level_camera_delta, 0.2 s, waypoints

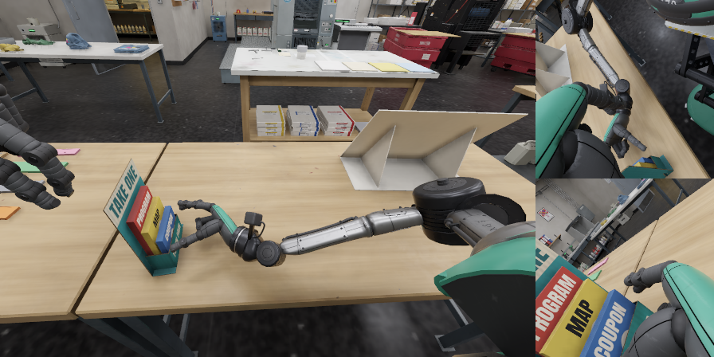R -189 404 297, -98 8 -17, -17 0 99, 96, tips 15 -12 123, 23 106 124, 7 106 125, -10 40 64, -21 38 58. L -264 150 147, -5 100 2, -100 -5 -2, 96, tips 16 13 123, 23 -104 125, 6 -106 125, -10 -40 66, -22 -39 60. Base. Camera 492, 2 66 75, 100 -3 0

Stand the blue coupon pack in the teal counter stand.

R533476513500500500500t500500500i500500500m500500500r500500501l500500500 L500500500500500500499t500500500i500498499m500500500r500500500l500500500 B500500500
